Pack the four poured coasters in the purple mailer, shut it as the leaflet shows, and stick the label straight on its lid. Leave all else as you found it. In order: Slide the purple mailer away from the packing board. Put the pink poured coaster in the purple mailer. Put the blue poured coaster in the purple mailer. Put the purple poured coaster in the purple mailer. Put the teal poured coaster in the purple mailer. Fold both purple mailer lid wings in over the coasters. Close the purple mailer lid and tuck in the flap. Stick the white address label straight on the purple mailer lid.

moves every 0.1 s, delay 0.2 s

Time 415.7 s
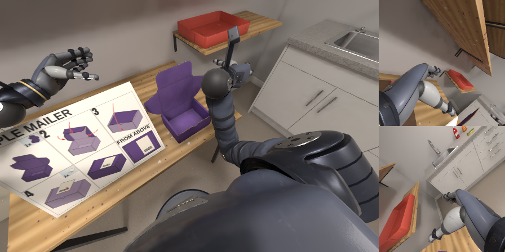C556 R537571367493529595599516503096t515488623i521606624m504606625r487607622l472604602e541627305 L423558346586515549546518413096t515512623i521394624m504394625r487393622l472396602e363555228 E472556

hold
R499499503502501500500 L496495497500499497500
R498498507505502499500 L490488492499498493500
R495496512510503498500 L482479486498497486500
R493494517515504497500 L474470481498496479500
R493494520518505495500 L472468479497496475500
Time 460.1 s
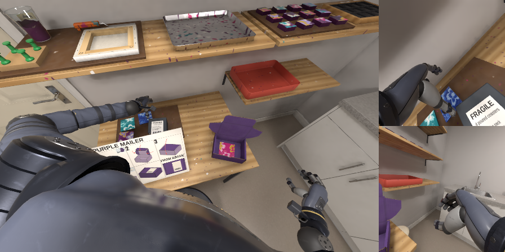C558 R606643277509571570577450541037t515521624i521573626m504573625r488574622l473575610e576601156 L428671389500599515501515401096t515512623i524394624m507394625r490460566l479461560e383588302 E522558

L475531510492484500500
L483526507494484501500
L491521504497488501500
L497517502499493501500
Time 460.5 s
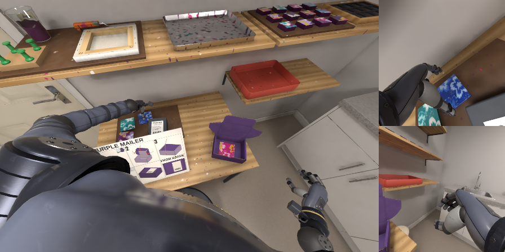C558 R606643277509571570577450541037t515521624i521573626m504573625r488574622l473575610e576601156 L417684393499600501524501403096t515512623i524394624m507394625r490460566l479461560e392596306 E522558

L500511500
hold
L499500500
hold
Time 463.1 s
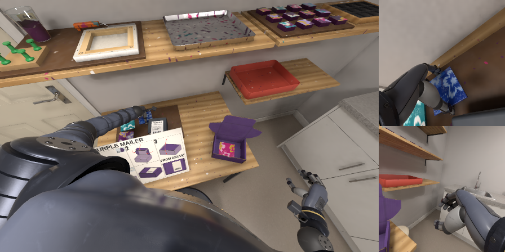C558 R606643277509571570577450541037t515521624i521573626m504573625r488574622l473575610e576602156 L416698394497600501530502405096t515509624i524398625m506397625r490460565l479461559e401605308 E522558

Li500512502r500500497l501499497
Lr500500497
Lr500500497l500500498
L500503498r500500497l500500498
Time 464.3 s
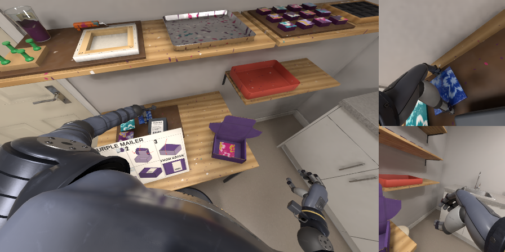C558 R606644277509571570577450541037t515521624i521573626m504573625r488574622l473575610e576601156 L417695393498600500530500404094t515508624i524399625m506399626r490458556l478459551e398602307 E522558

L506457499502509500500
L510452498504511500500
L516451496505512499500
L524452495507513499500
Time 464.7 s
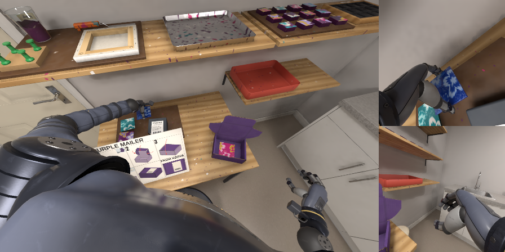C558 R606644277509571570577450541037t515521624i521573626m504573625r488574622l473575610e576602156 L419677393498600504518504402094t516508624i524399625m506399626r490457556l478459551e388592305 E522558

L530455494509513499500
L535461492511513500500t500484503
L539465491512514500500e493488497
L542470489512514499500
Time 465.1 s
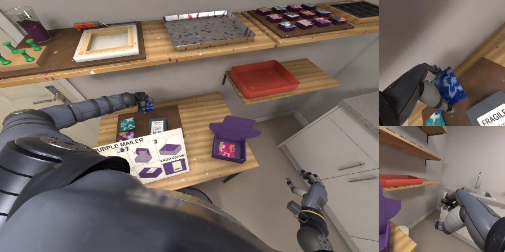C558 R606644277509571570577450541037t515521624i521573626m504573625r488574622l473575610e576602156 L431658391501598518498518402094t516508624i524399625m506399626r490457556l478459551e381582303 E522558

L544474488513514499500
L546479486513514500500
L547481485512514501500
L547483483511514501500
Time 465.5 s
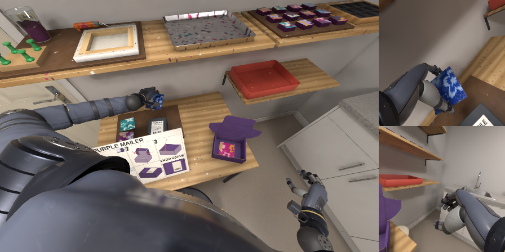C558 R606644277509571570577450541037t515521624i521573626m504573625r488574622l473575610e576602156 L451646386507593536478536410094t515508624i524399625m506399626r490457556l478459551e381583302 E522558

L547485481511515501500
L547487479510516501500e508513503
L546489477509517501500e509512504
L545491475508517501500e510513503
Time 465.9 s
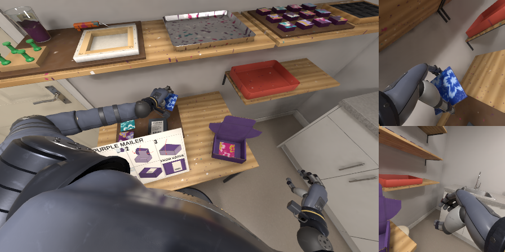C558 R606644277509571570577450541037t515521624i521573626m504573625r488574622l473575610e576602156 L472639378514586548458549424094t515508624i524399625m506399626r490457556l478459551e384589302 E522558

L544493472506517502500e511512504
L543495469505518503500e511510506
L541498466505518503500e511509507
L538501464503518503500
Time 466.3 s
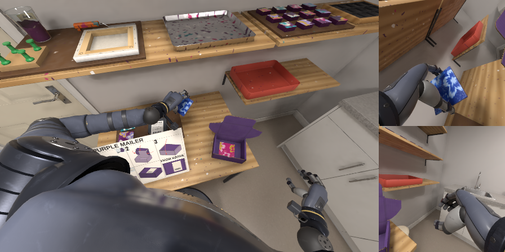C558 R606644277509571570577450541037t515521624i521573626m504573625r488574622l473575610e576602156 L494635364526582552436555446094t515508624i524399625m506399626r490457556l478459551e389595304 E522558

L536502463502518504500
L534505461501518505500
L534508460499518506500t499484503i500512502
L534511462498517507500
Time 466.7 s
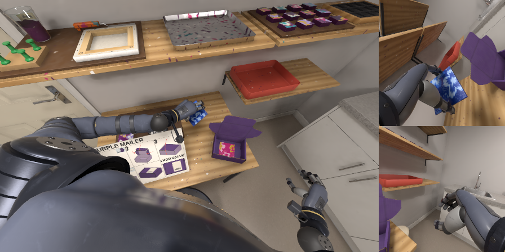C558 R606643277509571570577450541037t515521624i521573626m504573625r488574622l473575610e576601156 L508637349533582547422552465094t515508624i524399625m506399626r490457556l478459551e394598308 E522558

L535514464497517508500
L536518468496516509500e533501526
L537522473495514510500e541500529
L539526480493512512500e549499530
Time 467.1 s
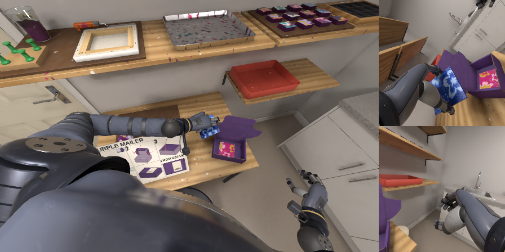C558 R606644277509571570577450541037t515521624i521573626m504573625r488574622l473575610e576602156 L524644333533587535410540485094t514509624i525400625m507400626r490457556l478459551e406600317 E522558

L541528487492511513500t502483503i499511502m499505500
L542531493491510514500
L541533498491510514500
L539533502491510513500
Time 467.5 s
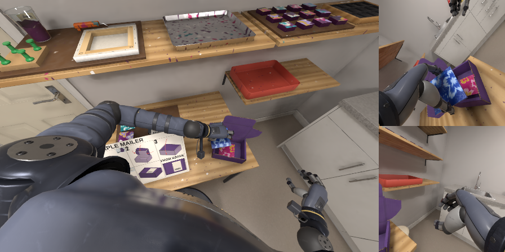C558 R606644277509571570577450541037t515521624i521573626m504573625r488574622l473575610e576602156 L543659325517597518402518499094t515509624i524400625m506400626r490457556l478459551e431599329 E522558

L535533505492511512500
L526529505494512510500
L517523506496512506500e542487500
L509518504498510503500e521505493
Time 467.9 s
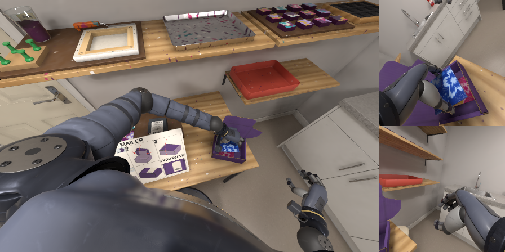C558 R606644277509571570577450541037t515521624i521573626m504573625r488574622l473575610e576602156 L555672327503600508401502514094t515508624i524400625m506400626r490457556l478459551e459589335 E522558

L503514501499506501500
L499509499499503500500
hold
hold
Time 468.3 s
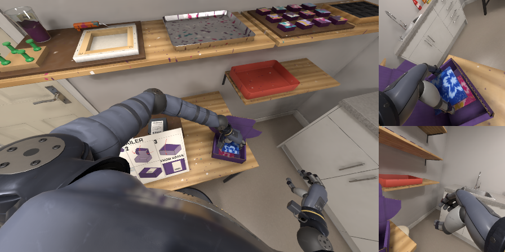C558 R606644277509571570577450541037t515521624i521573626m504573625r488574622l473575610e576602156 L558678328501600505403500524094t515508624i524400625m506400626r490457556l478459551e465592333 E522558

hold
L500508500t500484503i499513502
L499517500
L499523499
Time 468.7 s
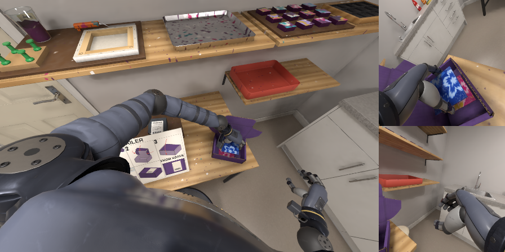C558 R606644277509571570577450541037t515521624i521573626m504573625r488574622l473575610e576602156 L558680328501600505403500524094t515509624i524400625m506400626r490457556l478459551e465593332 E522558

L500525499
L500526500
L500524501
L500517500
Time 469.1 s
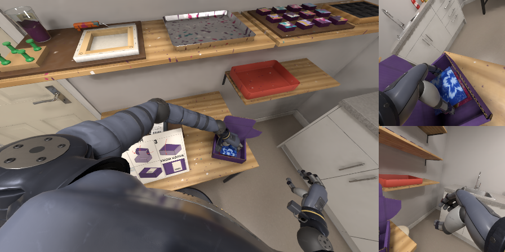C558 R606644277509571570577450541037t515521624i521573626m504573625r488574622l473575610e576602156 L558692328501600505403500524094t515509624i524400625m506400626r490457556l478459551e468601326 E522558

L500511500
L500506500
L500504500
hold
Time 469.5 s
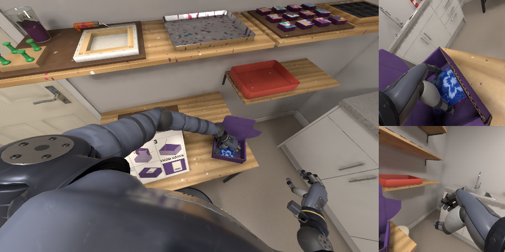C558 R606644277509571570577450541037t515521624i521573626m504573625r488574622l473575610e576602156 L558697327501600505403500524094t515509624i524400625m506400626r490457556l478459551e470605322 E522558

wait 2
Lt501488503i499508502m500503500
Lt500496501i500503501m500501500
Lt500501500i500499500m500499500
Lt500502499i500498500m500498500
Lt500502499i500497499m500497500
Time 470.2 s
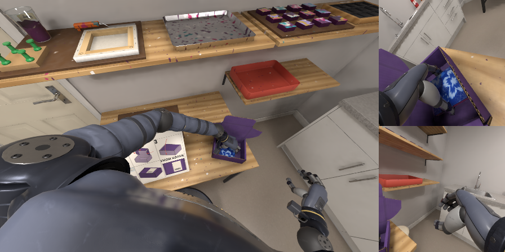C558 R606644277509571570577450541037t515521624i521573626m504573625r488574622l473575610e576602156 L558697328502600505403500524096t515511623i524399625m506399625r490457556l478459551e470605322 E522558

Lt500502499i500497499m500496500
hold
Lt500501500i500498500m500498500r500501502l500501502
Li500499500m500499500r500502506l500501503
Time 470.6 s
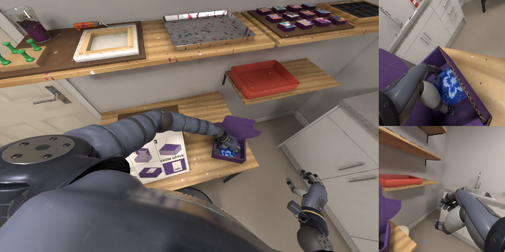C558 R606644277509571570577450541037t515521624i521573626m504573625r488574622l473575610e576602156 L558697328501600505403500524096t515513622i524395624m506395625r490457556l478459551e470605322 E522558

L500500500t500499501m500499500r500501504l501503504
Lr500503504l501501505
Lr500502504
Ll500499503
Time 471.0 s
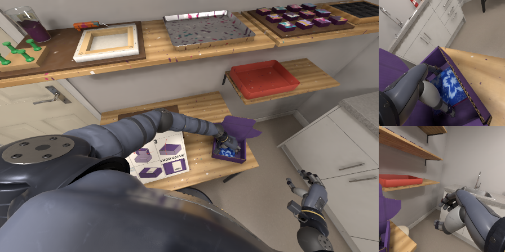C558 R606644277509571570577450541037t515521624i521573626m504573625r488574622l473575610e576602156 L558697328501600505403500524096t515513623i524394624m506394625r490458560l479461555e470605322 E522558

Lr500500502l500500502
Lr500500502
hold
Lr500499501
hold
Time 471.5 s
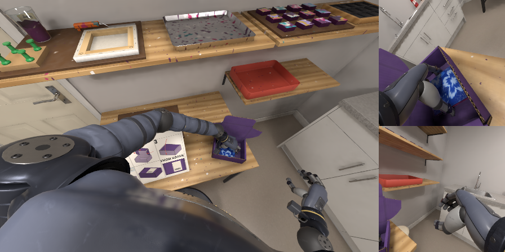C558 R606644277509571570577450541037t515521624i521573626m504573625r488574622l473575610e576602156 L558697328501600505403500524096t515512623i524394624m506394625r490460566l478461559e470605322 E522558

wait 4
L500498500
L500486500e496487512
L499472500500500499500e491478520
L496460500499501496500e480475523
L492454498498502492500e470478522
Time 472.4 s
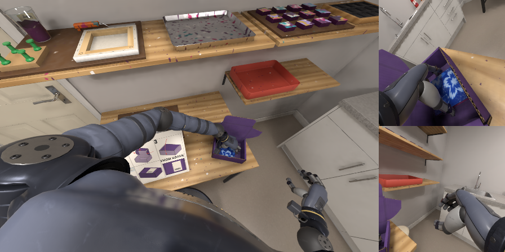C558 R606644277509571570577450541037t515521624i521573626m504573625r488574622l473575610e576601156 L558693328502600505403500524096t515512623i524394624m506394625r490460566l478461559e468600327 E522558

L486456498497504488500e459486516
L481459498497505484500e451498507
L478461500498506482500e445507498
L475462502499506481500e444513490
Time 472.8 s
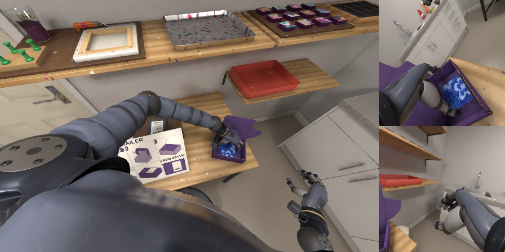C558 R606644277509571570577450541037t515521624i521573626m504573625r488574622l473575610e576602156 L553672327519598501406518529096t515512623i524394624m506394625r490460566l478461559e451594334 E522558

L470461506502505482500
L466461509505503483500
L463463513508500486500
L460467517510497488500
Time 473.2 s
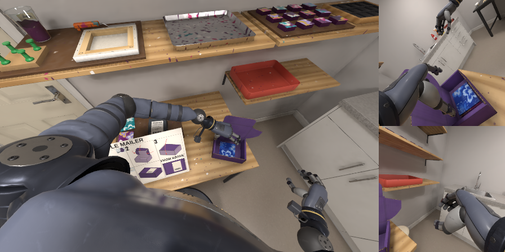C558 R606644277509571570577450541037t515521624i521573626m504573625r488574622l473575610e576602156 L544656328542591501415539536096t515512623i524394624m506394625r490460566l478461559e426598329 E522558

L458472521510494491500
L456478523509493494500e455486481
L455485526507493497500e461486481
L454492528505494500500
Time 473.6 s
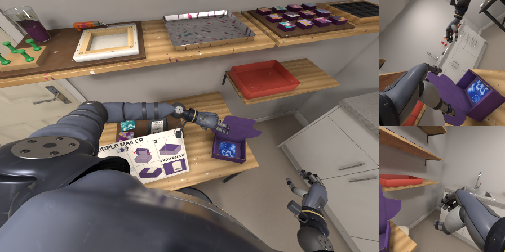C558 R606644277509571570577450541037t515521624i521573626m504573625r488574622l473575610e576601156 L527642337555582516420547537096t515512623i524394624m506394625r490460566l478461559e405594320 E522558

L453500528500496502500
L453506528496498503500
L453512526493499505500e487491492
L453517523490500506500e491490497
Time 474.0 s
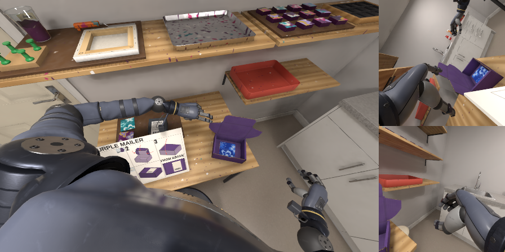C558 R606643277509571570577450541037t515521624i521573626m504573625r488574622l473575610e576602156 L506639349554581524417545533096t515512623i524394624m506394625r490460566l478461559e393590312 E522558

L453519520489500507500
L453521516490500508500
L452521512491500508500
L451521508491499508500
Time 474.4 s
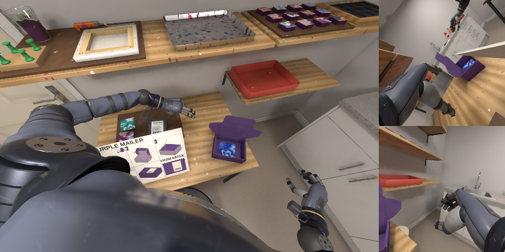C558 R606643277509571570577450541037t515521624i521573626m504573625r488574622l473575610e576601156 L485647358546588512413542526096t515512623i524394624m506394625r490460566l478461559e389587311 E522558

L450521504492498508500
L450521501493497508500e493492496
L450521499495497508500e492490495
L450520497497496508500
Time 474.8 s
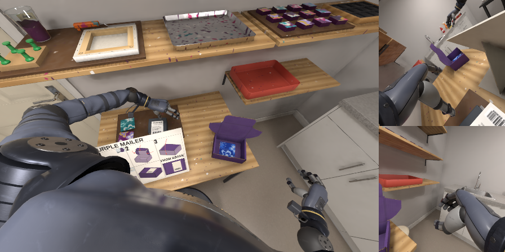C558 R606644277509571570577450541037t515521624i521573626m504573625r488574622l473575610e576601156 L463656361535594501408534520096t515512623i524394624m506394625r490460566l478461559e387585309 E522558

L450519494497495508500
L449518493498495508500
L450518492499495508500
L450518492499495508500
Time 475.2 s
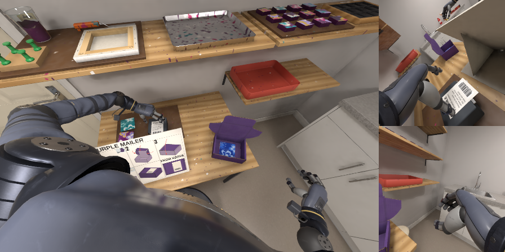C558 R606644277509571570577450541037t515521624i521573626m504573625r488574622l473575610e576602156 L440665359524597498404524512096t515512623i524394624m506394625r490460566l478461559e382581305 E522558

L450518491500494507500
L451518490500494507500
L451519489500494508500
L451520488501493508500e495496495
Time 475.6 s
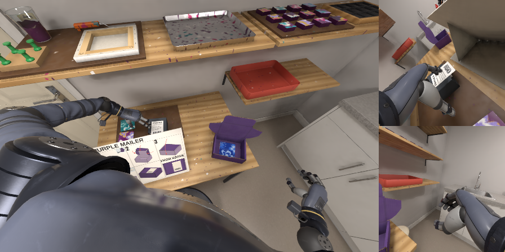C558 R606644277509571570577450541037t515521624i521573626m504573625r488574622l473575610e576602156 L417674356514599499401514503096t515512623i524394624m506394625r490460566l478461559e379579301 E522558

L454521488502493507500e496501493
L459521490502493506500e498511490
L473522493501495504500e503519492
L488521496500497502500e507521496
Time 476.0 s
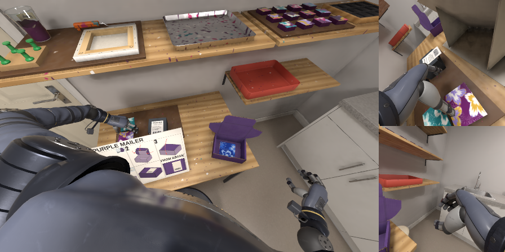C558 R606643277509571570577450541037t515521624i521573626m504573625r488574622l473575610e576601156 L396682351503600501400503493096t515512623i524394624m506394625r490460566l478461559e377580298 E522558

L497513499e506513498
hold
L500500500500500501500
hold
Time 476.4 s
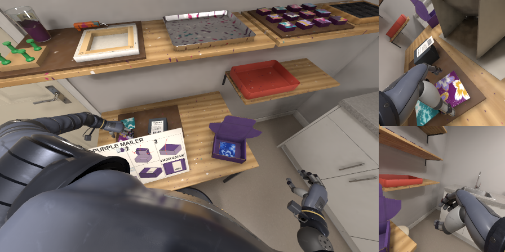C558 R606644277509571570577450541037t515521624i521573626m504573625r488574622l473575610e576602156 L391690350501600502401501489096t515512623i524394624m506394625r490460566l478461559e379587296 E522558

L500501500
L500505501
L501509501500501500500
L501513501
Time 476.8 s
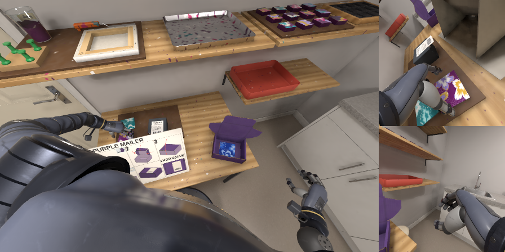C558 R606644277509571570577450541037t515521624i521573626m504573625r488574622l473575610e576602156 L390690350500600502401500489096t515512623i524394624m506394625r490460566l478461559e380588297 E522558

L500515501
L500515500
L500513501
L500509500
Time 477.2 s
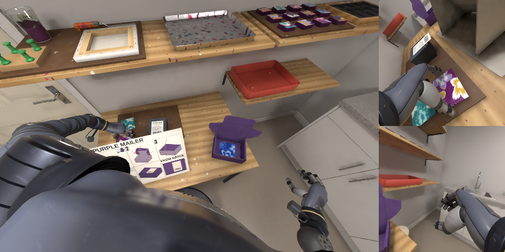C558 R606644277509571570577450541037t515521624i521573626m504573625r488574622l473575610e576602156 L391696350500600502401500489096t515512623i524394624m506394625r490460566l478461559e385594298 E522558

L500505500
hold
L500505500
hold
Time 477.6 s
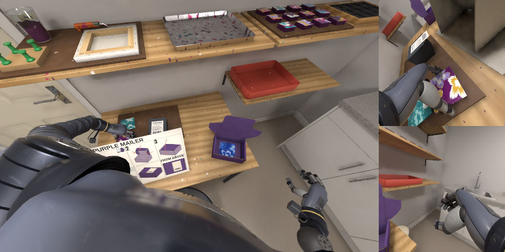C558 R606644277509571570577450541037t515521624i521573626m504573625r488574622l473575610e576602157 L390698351501600502401501489096t515512623i524394624m506394625r490460566l478461559e387597300 E522558

hold
hold
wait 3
L501504500t500490501i500505501m500506501
L500503500
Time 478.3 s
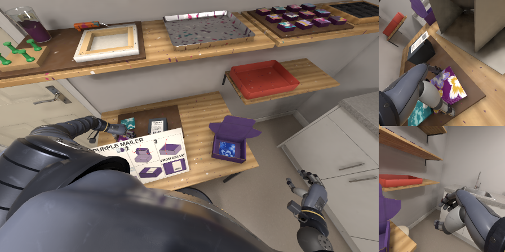C558 R606644277509571570577450541037t515521624i521573626m504573625r488574622l473575610e576602157 L390698351502600502401502490096t515512623i524394624m507394625r490460566l478461559e387597299 E522558

Lt500492501i500504501m500506501
Lt500499501i500501501m500507501
hold
hold
